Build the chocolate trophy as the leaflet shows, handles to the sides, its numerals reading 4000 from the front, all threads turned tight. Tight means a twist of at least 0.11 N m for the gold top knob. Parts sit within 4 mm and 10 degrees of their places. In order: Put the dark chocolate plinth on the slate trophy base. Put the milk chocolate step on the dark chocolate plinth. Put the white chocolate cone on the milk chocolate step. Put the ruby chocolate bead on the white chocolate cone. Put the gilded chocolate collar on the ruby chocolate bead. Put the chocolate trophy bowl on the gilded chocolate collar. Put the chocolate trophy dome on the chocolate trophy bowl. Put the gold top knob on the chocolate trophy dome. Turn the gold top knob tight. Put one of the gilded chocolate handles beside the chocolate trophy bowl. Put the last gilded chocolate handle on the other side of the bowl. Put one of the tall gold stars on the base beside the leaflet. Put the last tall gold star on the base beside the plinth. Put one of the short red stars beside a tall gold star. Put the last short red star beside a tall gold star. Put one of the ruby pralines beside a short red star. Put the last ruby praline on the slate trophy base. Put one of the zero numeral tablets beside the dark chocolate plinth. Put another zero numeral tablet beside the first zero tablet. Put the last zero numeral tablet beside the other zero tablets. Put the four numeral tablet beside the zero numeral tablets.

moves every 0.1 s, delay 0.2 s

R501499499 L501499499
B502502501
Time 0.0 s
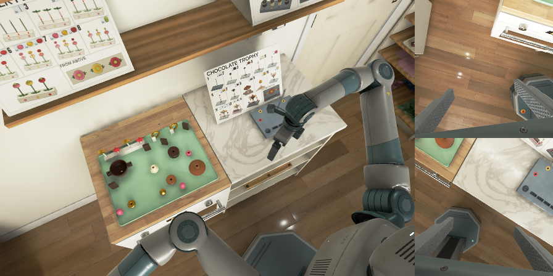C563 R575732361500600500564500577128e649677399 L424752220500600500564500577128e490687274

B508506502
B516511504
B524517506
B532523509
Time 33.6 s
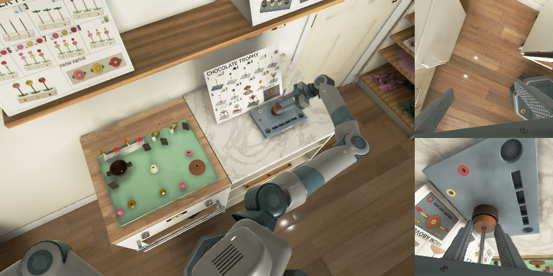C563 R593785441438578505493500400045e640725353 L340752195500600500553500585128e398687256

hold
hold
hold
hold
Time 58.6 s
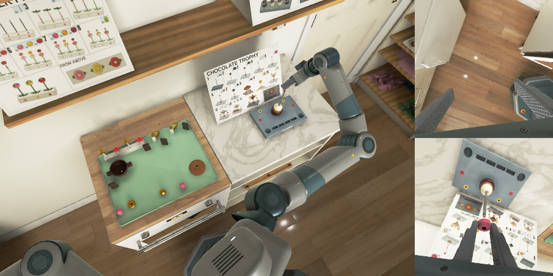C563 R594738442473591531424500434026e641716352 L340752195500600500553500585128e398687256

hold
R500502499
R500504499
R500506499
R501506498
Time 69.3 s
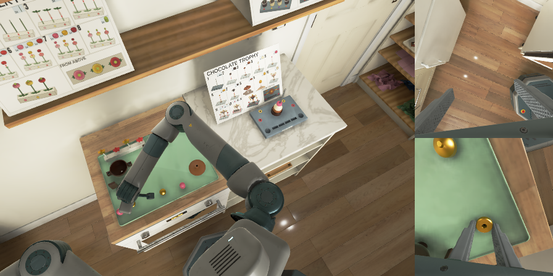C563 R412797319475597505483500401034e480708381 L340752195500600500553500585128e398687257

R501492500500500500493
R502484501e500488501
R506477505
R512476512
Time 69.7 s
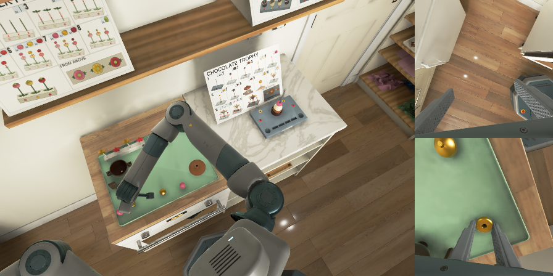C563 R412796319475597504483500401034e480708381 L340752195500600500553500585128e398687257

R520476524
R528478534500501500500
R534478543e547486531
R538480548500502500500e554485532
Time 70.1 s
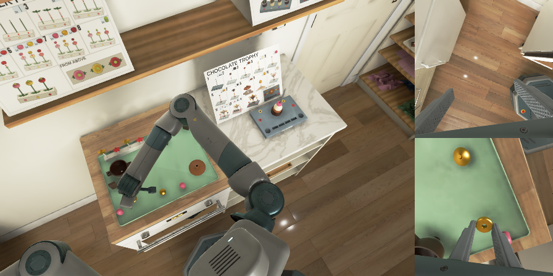C563 R417788325475597505483500401034e484702384 L340752194500600500553500585128e398687257

R540481551500503500500e558487530
R541482551500504499500e560490527
R541483551500504499500e564492525
R542484551500504499500e565495521
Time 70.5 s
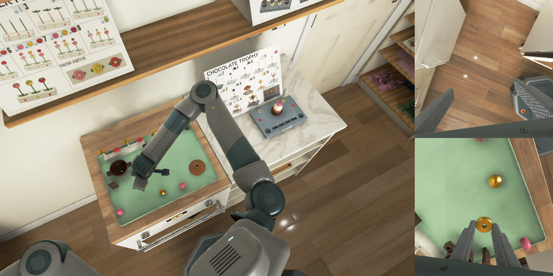C563 R430781342474596505480500402034e503696396 L340752195500600500553500585128e398687257

R542484551500504500500e567494517
R542484551501505499500
R543484550501504499500
R544483548500504499500
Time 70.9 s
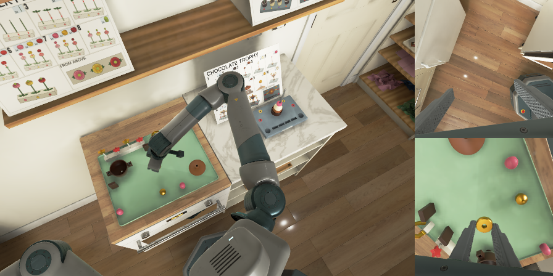C563 R445775360474596506476499403034e527694403 L340752195500600500553500585128e398687256

R546483547500504500500
R548484545500505500500
R549484543501505500500e563504494
R550484541501504499500
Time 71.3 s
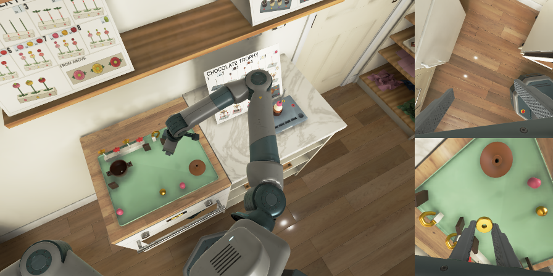C563 R461770377475597507471499404034e552694406 L340752195500600500553500585128e398687256

R551483540501504499500
R553483538500504499500
R555483536500504499500
R556483534500504499500
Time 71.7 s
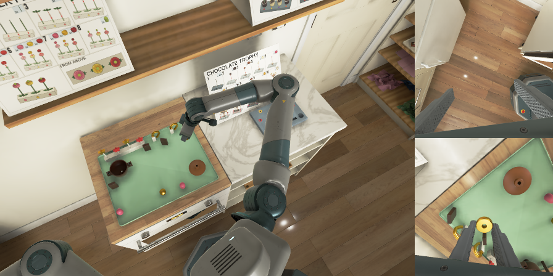C563 R479764392475596509466500406034e576697402 L340752195500600500553500585128e398687256

R557483532500505499500
R558484531501505499500
R558484529501505499500
R559483527501504499500
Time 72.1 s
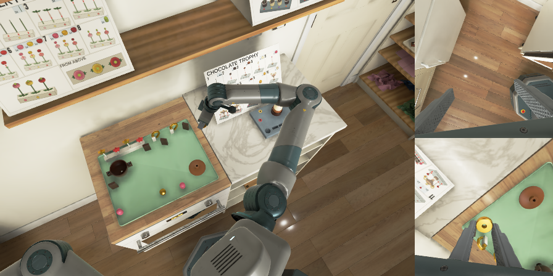C563 R499758404476597510461499408034e597703395 L340752195500600500553500585128e398687256

R560483525500504499500e538520474
R561483523500504499500e533521475
R561484523500504500500e529520475
R562484523500504499500e525518477
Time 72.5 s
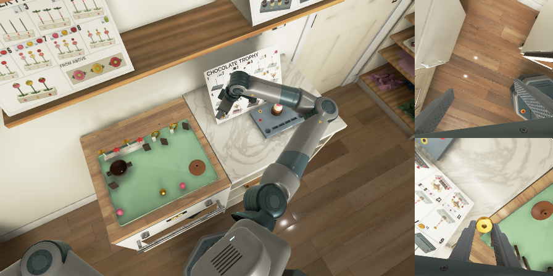C563 R520753414477597511457500410034e613710385 L340752195500600500553500585128e398687256

R562483523501505499500
R562484522501505499500
R561484523501505499500e523495478
R561484523500504499500e523483478
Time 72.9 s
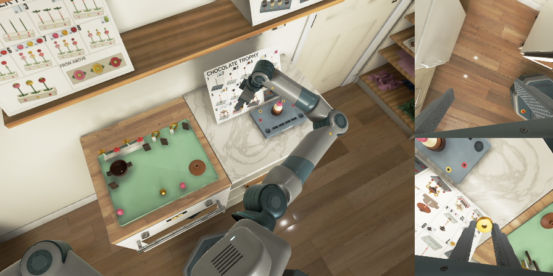C563 R542748422477597512452500412034e623717375 L340752195500600500553500585128e398687256

R562483523500504499500e524471477
R562483523501504499500e521474478
R562484523501504499500e519473479
R561484523501504499500e513478485
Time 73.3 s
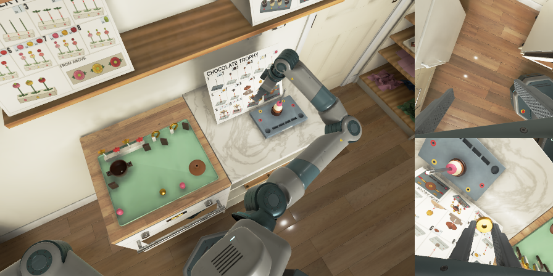C563 R564742430478597513448499415034e631714367 L340752195500600500553500585128e398687256

R559486522e510476487 Le500501500
R554489520e507482490
R541498515
R527506510
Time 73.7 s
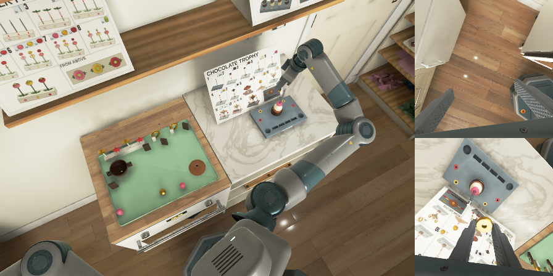C563 R585737438478597514445499417034e637706360 L340752195500600500553500585128e398687256

R514508504
hold
hold
hold
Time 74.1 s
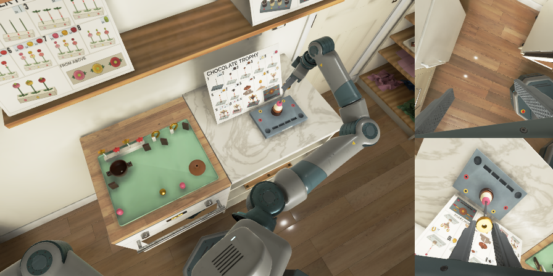C563 R594739442479597514444500417034e638703358 L340752195500600500553500585128e398687256

hold
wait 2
R499498498
hold
hold
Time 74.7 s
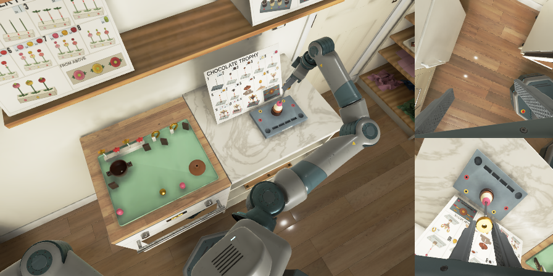C563 R594739442479597514444500417034e639703358 L340752195500600500553500585128e398687256

R500499498
hold
hold
R501501498
R501504498500501501500
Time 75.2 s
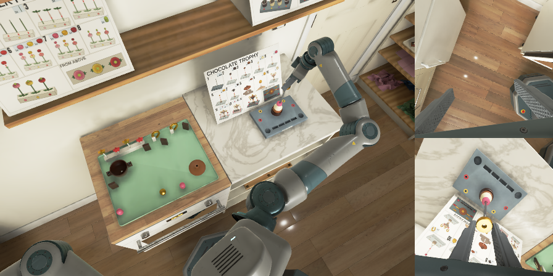C563 R594739442479597514444500417034e639703358 L340752195500600500553500585128e398687256

R501507498
R500507499
R500507499
R500507499
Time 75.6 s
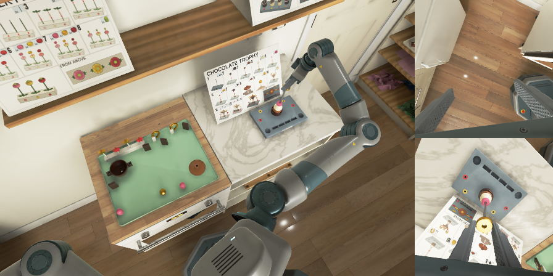C563 R594741441479597514444500417034e639703357 L340752195500600500553500585128e398687256

R501507498
R501507498
R501509498
R500511499
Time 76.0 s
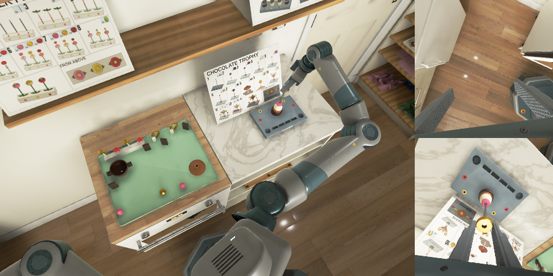C563 R594744442479597514444500417034e639704357 L340752195500600500553500585128e398687256

R500515499e501507499 Le500500500
R500519499
R500526498
R501531498
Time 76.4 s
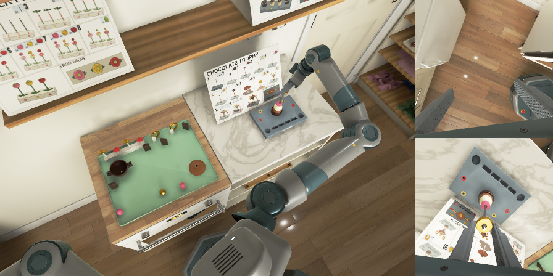C563 R594749442479597514444500417034e640705356 L340752195500600500553500585128e398687256

R501534498
R501533499e501509498
R500529498e501509498
R500524499e500510499
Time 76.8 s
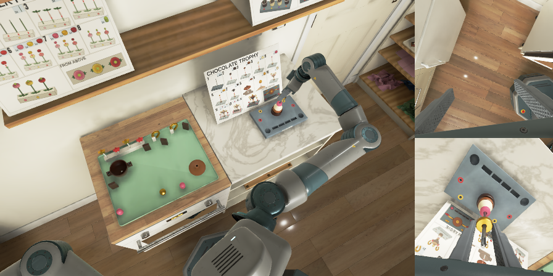C563 R594761442479597514444500417034e641707354 L340752195500600500553500585128e398687256

R500518498
R500513498
R501507498
hold
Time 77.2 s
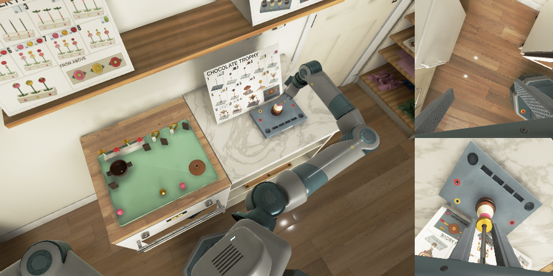C563 R594769442479597514444500417034e641711353 L340752195500600500553500585128e398687256

hold
R500499499
hold
R500499499500500500510
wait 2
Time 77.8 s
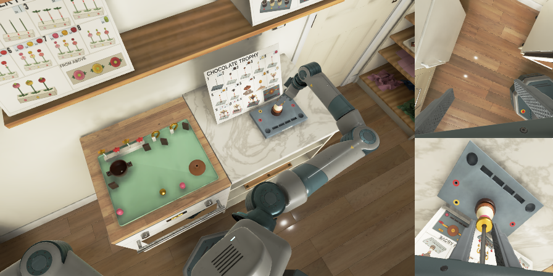C563 R594771442479597514444500417034e641711353 L340752195500600500553500585128e398687256

hold
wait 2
R495490502
R489480505
R478468508
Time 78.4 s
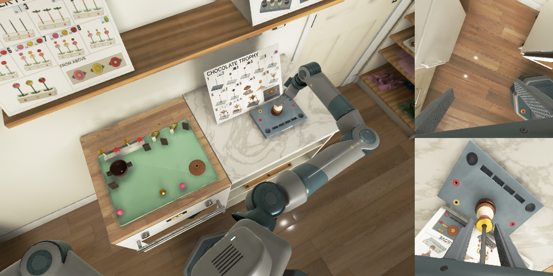C563 R594771442479597514444500417044e641711353 L340752195500600500553500585128e398687256

R469463507500499500500e486493521
R456468499500497500500
R447479488500496500540
R441490478500494500540
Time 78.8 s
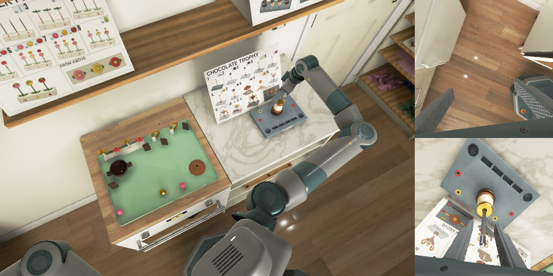C563 R588762444478597514444500417044e638708358 L340752195500600500553500585128e398687256

R439496473500491500540e487500516
R439501471499490500522
R438503470499489501500
R439505469499489501500
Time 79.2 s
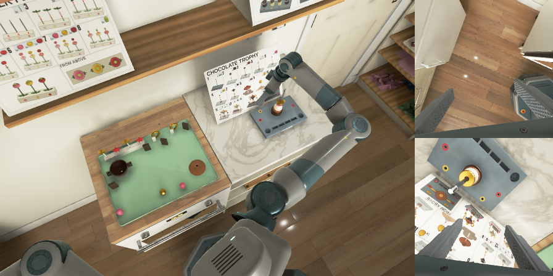C563 R568757439478597513450500414089e634707364 L340752195500600500553500585128e398687256

R439505468499489501500e479499523
R440505468499489501500e475501525
R440505468499489501500
R440505469499488501500
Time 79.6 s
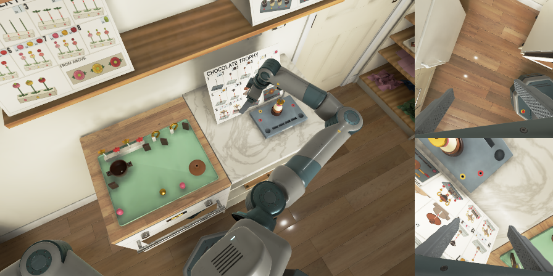C563 R546759429476597509461499408102e628706371 L340752195500600500553500585128e398687256

R440506468499488502500
R440506468499489502500
R440506468499489502500
R440506468499489502500
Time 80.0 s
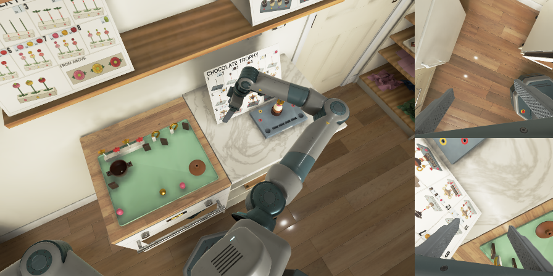C563 R524761419475597505475498403102e618705381 L340752195500600500553500585128e398687256

R439506468500489502500
R440506468500489502500
R440506468500489502500
R440506469500489502500
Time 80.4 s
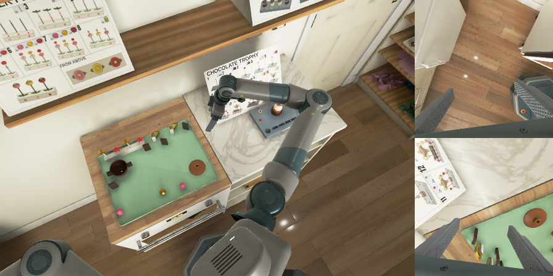C563 R502764409473596500488497401102e604704391 L340752195500600500553500585128e398687256

R440506468500489502500e442499522 Le500501500
R440505468500489503500
R440505468500489503500
R440505468500489503500
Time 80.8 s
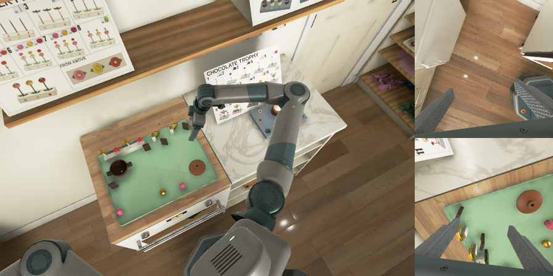C563 R481767398472596497502497400102e585704400 L340752195500600500553500585128e398687256

R440506468500489502500
R440506469500489503500
R440506468500489503500e435504503
R440505468500489503500e436501500
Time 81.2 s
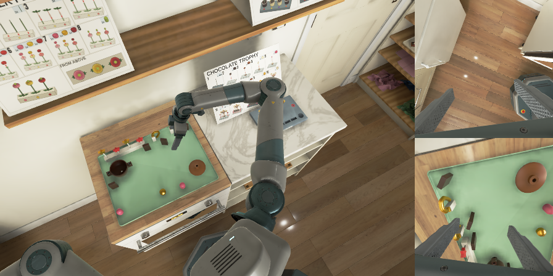C563 R459769388470595492515497401102e564705405 L340752195500600500553500585128e398687257

R440505468500489503500
R440505469501490504500
R440506469501490504500
R440506469501491504500
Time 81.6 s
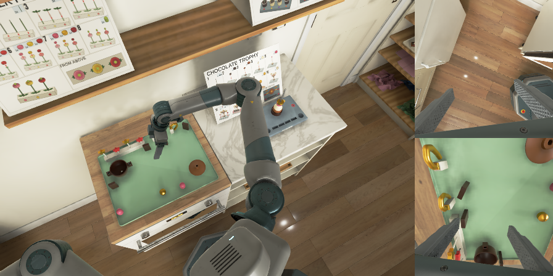C563 R437771377469594488529497404102e541705406 L340752195500600500553500585128e398687257

R441506469500492503500
R443506470500494503500
R447505473500496502500
R456504477e453502480
